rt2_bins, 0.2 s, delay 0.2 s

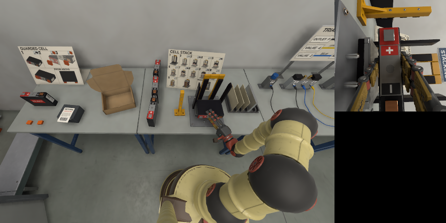R 527 -2 95, 77 64 2, -2 0 100, 44. Base. Camera 46 201 895, 49 9 -86, 17 -98 0

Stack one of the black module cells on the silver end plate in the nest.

0 128 128 123 128 130 128 188 128 128 128
